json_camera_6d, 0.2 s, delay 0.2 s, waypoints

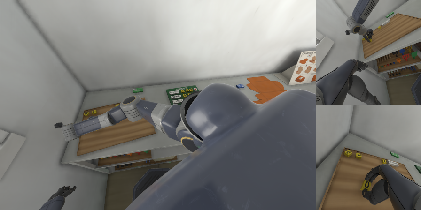R -425 150 709, -18 59 79, 11 -78 61, 24, tips 15 28 124, 24 67 125, 6 68 125, -10 40 59, -21 40 53. L -325 386 399, 0 61 79, 46 70 -54, 96, tips 15 12 123, 21 -106 124, 4 -106 125, -13 -107 122, -28 -104 102. Base. Head -47 52. Camera 706, 0 -62 -79
{"right": {"position": [-0.425, 0.150, 0.709], "rotation": [-0.977, -0.198, -0.074, 0.112, -0.783, 0.612], "gripper": 0.024, "thumb": [0.015, 0.028, 0.124], "index": [0.024, 0.067, 0.125], "middle": [0.006, 0.068, 0.125], "ring": [-0.010, 0.040, 0.059], "little": [-0.021, 0.040, 0.053]}, "left": {"position": [-0.325, 0.386, 0.399], "rotation": [0.887, -0.364, 0.285, 0.462, 0.700, -0.545], "gripper": 0.096, "thumb": [0.015, 0.012, 0.123], "index": [0.021, -0.106, 0.124], "middle": [0.004, -0.106, 0.125], "ring": [-0.013, -0.107, 0.122], "little": [-0.028, -0.104, 0.102]}, "base": [0.000, 0.000, 0.000], "head": [-0.815, 0.908]}

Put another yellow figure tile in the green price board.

{"right": {"position": [-0.381, 0.130, 0.710], "rotation": [-0.979, -0.191, -0.068, 0.110, -0.780, 0.616], "gripper": 0.009, "thumb": [0.017, 0.047, 0.118], "index": [0.023, 0.057, 0.123], "middle": [0.006, 0.059, 0.122], "ring": [-0.010, 0.041, 0.058], "little": [-0.021, 0.041, 0.051]}, "left": {"position": [-0.325, 0.386, 0.399], "rotation": [0.887, -0.363, 0.286, 0.462, 0.699, -0.545], "gripper": 0.096, "thumb": [0.015, 0.012, 0.123], "index": [0.021, -0.106, 0.124], "middle": [0.004, -0.106, 0.125], "ring": [-0.013, -0.107, 0.122], "little": [-0.028, -0.104, 0.102]}, "base": [0.000, 0.000, 0.000], "head": [-0.814, 0.907]}
